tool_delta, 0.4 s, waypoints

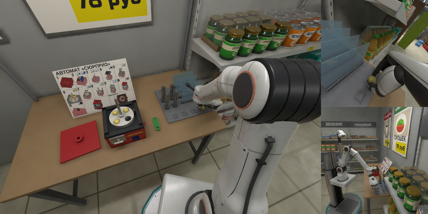R 283 692 585, -6 98 17, 83 -5 55, 13, tips 21 41 177, 22 88 178, 10 63 90, -14 59 80, -31 59 73. Base. Camera 722, 0 77 64, 100 0 0

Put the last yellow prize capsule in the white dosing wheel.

R508488471501500495487t501508498i501493498m500500499r499501499l501500500 B500500500
